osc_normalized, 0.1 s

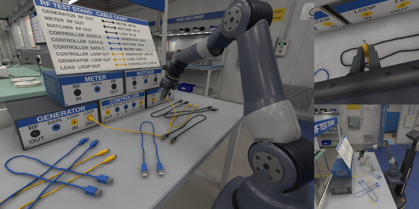R 600 -201 84, 42 4 -91, 7 -100 -1, 12. Base. Camera 86 426 319, 63 -71 -33, -74 -67 2

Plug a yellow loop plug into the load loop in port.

[0.053, -0.018, -0.041, -0.002, 0.005, -0.030, 0.99, 0.000, 0.000, 0.000]
